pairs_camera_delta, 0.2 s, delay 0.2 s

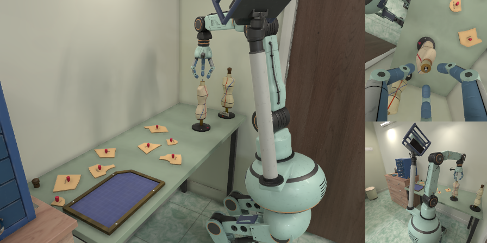R 105 -244 1421, 0 92 39, -82 -22 53, 49, tips 0 -32 147, 28 16 147, -28 16 147. Base. Camera 631, 0 -92 -39

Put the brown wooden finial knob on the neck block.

position x=+1 y=-13 z=-6 grip=+1 thumb thumb_x=+0 thumb_y=+0 thumb_z=+0 index index_x=+1 index_y=+0 index_z=+0 middle middle_x=-1 middle_y=+0 middle_z=+0 | base forward=+0 left=+0 turn_left=+0.0
